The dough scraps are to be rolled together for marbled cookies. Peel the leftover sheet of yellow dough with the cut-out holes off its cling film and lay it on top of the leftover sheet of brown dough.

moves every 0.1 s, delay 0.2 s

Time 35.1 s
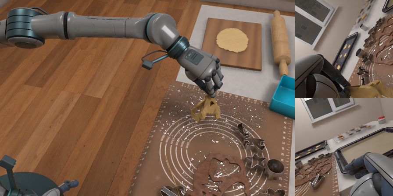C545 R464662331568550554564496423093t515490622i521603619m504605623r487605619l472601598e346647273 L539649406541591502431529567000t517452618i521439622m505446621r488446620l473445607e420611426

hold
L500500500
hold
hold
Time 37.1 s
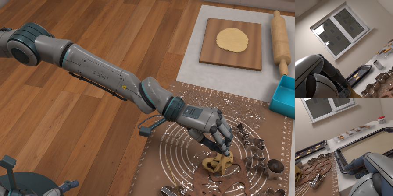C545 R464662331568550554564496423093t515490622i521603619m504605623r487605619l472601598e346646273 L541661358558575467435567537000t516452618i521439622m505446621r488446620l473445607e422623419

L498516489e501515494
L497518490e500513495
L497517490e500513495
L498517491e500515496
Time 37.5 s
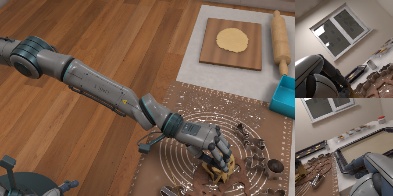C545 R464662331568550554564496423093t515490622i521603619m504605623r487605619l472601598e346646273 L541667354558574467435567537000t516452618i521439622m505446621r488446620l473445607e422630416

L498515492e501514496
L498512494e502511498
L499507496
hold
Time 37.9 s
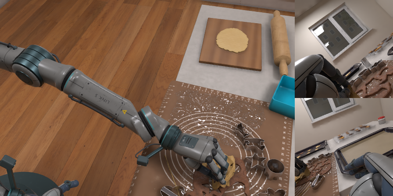C545 R464662331568550554564496423093t515490622i521603619m504605623r487605619l472601598e346647273 L539673351558574467435567537000t516452618i521439622m505446621r488446620l473445607e422635415

hold
hold
hold
hold
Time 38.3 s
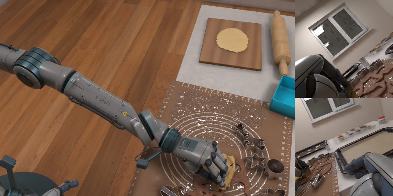C545 R464662331568550554564496423093t515490622i521603619m504605623r487605619l472601598e346647273 L540674350558574467435567537000t516452618i521439622m505446621r488446620l473445607e422636415

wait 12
L500499501t501493497
L499498501t501502500i499504499m499496501r499494500l499494501
L498497501t500518503i500492500m499485502r499484501l499486501
L498497501t500527504i500489500m500481502r500482500l498482500
L499497501t499526503i500484501r501482499l498484499e499493502
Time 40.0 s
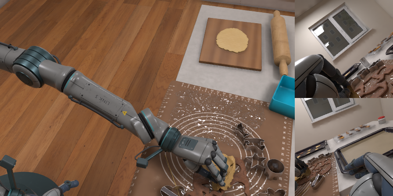C545 R464662331568550554564496423093t515490622i521603619m504605623r487605619l472601598e346647273 L539673351558574467435567536011t516462620i521436622m504436623r487436621l472435608e422634415

L499498501m500490500r501490499l501489499e500494503
L498497502i500494500e501492503
L498497502e500492503
L498492502r500499500e499489502
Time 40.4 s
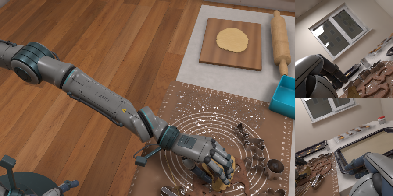C545 R464662331568550554564496423093t515490622i521603619m504605623r487605619l472601598e346646273 L538672351558574467435567537043t515482622i521423623m504424623r488423620l472421607e422631415

L496488503e497483503
L493479505e496473506
L490474508e494466511
L484471518503501503500e491455520
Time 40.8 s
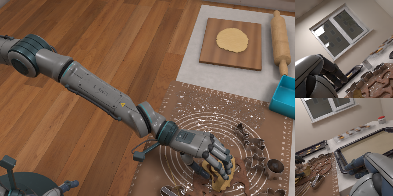C545 R464662331568550554564496423093t515490622i521603619m504605623r487605619l472601598e346646273 L536667353558574467435567537045t515483622i521422623m504423623r488422620l473421607e421623417

L478474527508502507500e489450531
L474476534511504509500e488453541
L471480537512505510500
L471483538512505511500
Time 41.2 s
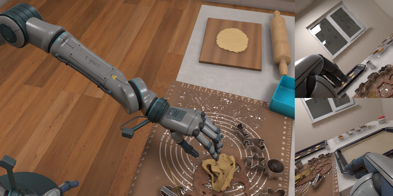C545 R464662331568550554564496423093t515490622i521603619m504605623r487605619l472601598e346647273 L527655363552581473432558545045t515482622i521422623m504423623r488422620l473421607e416604428

L472484536512505511500
L476486532511504510500
L481488527509503508500e490488528
L487493519506502506500
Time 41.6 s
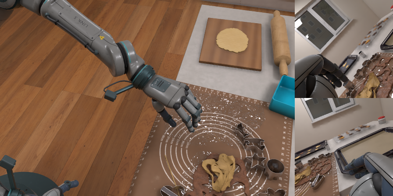C545 R464662331568550554564496423093t515490622i521603619m504605623r487605619l472601598e346647273 L514648380538591485429539559045t515482622i521422623m504423623r488422620l473421607e411592448

L491495513504502505500
L495498507503501503500
L499499503
hold
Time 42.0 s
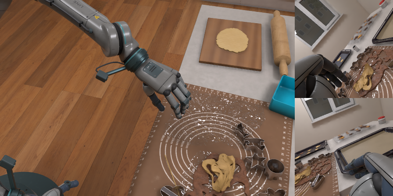C545 R464662331568550554564496423093t515490622i521603619m504605623r487605619l472601598e346646273 L510646384533594489429532563045t515482622i521422623m504423623r488422620l473421607e409590453

hold
hold
hold
hold
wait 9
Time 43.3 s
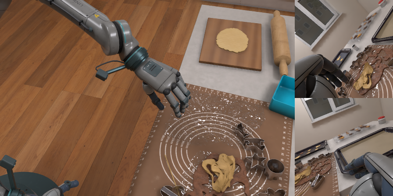C545 R464662331568550554564496423093t515490622i521603619m504605623r487605619l472601598e346646273 L510646385532594490429531563045t515482622i521422623m504423623r488422620l473421607e409590453

hold
hold
hold
hold
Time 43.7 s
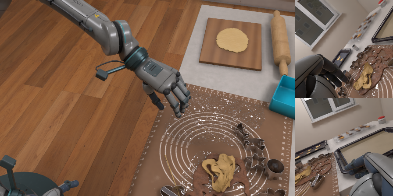C545 R464662331568550554564496423093t515490622i521603619m504605623r487605619l472601598e346646273 L510646385532594490429531563045t515482622i521422623m504423623r488422620l473421607e409590453

done
